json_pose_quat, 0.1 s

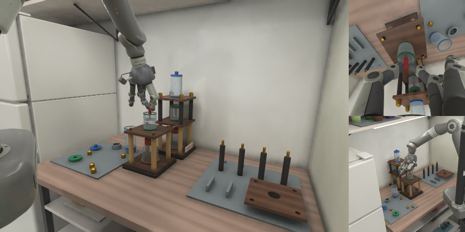R 571 323 283, 28 8 -96, -13 99 4, 9, tips 0 -20 175, 30 106 172, 0 13 178, -30 100 175. Base. Camera 187 -419 417, 56 80 -21, 82 -57 2
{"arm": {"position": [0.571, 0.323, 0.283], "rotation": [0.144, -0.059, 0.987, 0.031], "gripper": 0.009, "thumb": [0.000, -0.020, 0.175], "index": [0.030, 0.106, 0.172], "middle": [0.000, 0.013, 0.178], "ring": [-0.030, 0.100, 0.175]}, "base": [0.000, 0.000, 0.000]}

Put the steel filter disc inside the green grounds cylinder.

{"arm": {"position": [0.570, 0.324, 0.278], "gripper": 0.000, "thumb": [0.000, -0.013, 0.173], "index": [0.030, 0.107, 0.171], "middle": [0.000, 0.001, 0.173], "ring": [-0.030, 0.099, 0.175]}}
